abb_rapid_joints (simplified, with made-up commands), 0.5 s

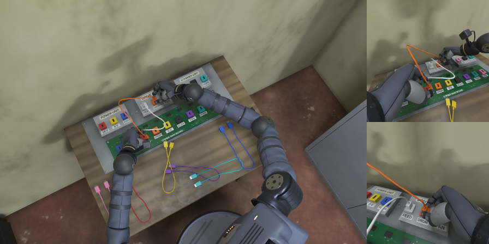R joints 40 45 -32 81 50 -51 54, 687 -319 64, 26 52 -81, 90 -44 1, 3, tips 17 34 123, 16 59 125, 7 45 62, -10 43 55, -22 42 50. L joints 64 9 -58 79 60 -61 44, 587 -136 147, -23 -51 -83, -91 41 0, 3, tips 17 -33 124, 16 -59 125, 6 -45 62, -10 -43 56, -22 -42 51. Torso joints 664. Base. Camera 230 141 1489, 19 -29 -94, -79 -61 3
T_ROB_R: MoveAbsJ [40.0,44.8,-31.6,80.9,50.5,-50.6,54.2], v10, fine, tool0;
T_ROB_R: g_MoveTo 3.0;
T_ROB_R: Set_thumb [17.0,34.3,123.5];
T_ROB_R: Set_index [15.9,59.4,124.6];
T_ROB_R: Set_middle [6.8,45.2,62.3];
T_ROB_R: Set_ring [-10.1,43.5,55.4];
T_ROB_R: Set_little [-22.0,41.9,50.5];
T_ROB_L: MoveAbsJ [63.7,8.6,-58.2,79.2,60.2,-60.6,44.4], v10, fine, tool0;
T_ROB_L: g_MoveTo 3.5;
T_ROB_L: Set_thumb [17.2,-33.5,123.6];
T_ROB_L: Set_index [15.9,-58.6,124.7];
T_ROB_L: Set_middle [6.3,-45.2,62.4];
T_ROB_L: Set_ring [-9.7,-43.4,55.6];
T_ROB_L: Set_little [-22.1,-42.2,51.0];
Set_torso [663.9];
Set_base [0.0,0.0,0.0];

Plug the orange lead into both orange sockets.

T_ROB_R: MoveAbsJ [40.5,44.7,-31.9,81.0,50.5,-52.1,54.4], v10, fine, tool0;
T_ROB_R: g_MoveTo 0.0;
T_ROB_R: Set_thumb [16.8,33.2,123.5];
T_ROB_R: Set_index [15.7,60.5,124.7];
T_ROB_R: Set_middle [6.8,44.7,62.6];
T_ROB_R: Set_ring [-10.4,42.9,55.6];
T_ROB_R: Set_little [-21.4,41.4,50.9];
T_ROB_L: MoveAbsJ [63.8,8.6,-58.4,79.5,59.8,-60.8,44.7], v10, fine, tool0;
T_ROB_L: g_MoveTo 0.0;
T_ROB_L: Set_thumb [20.2,-67.4,107.6];
T_ROB_L: Set_index [22.7,-25.5,106.7];
T_ROB_L: Set_ring [-9.8,-43.6,55.4];
T_ROB_L: Set_little [-21.7,-42.3,51.1];
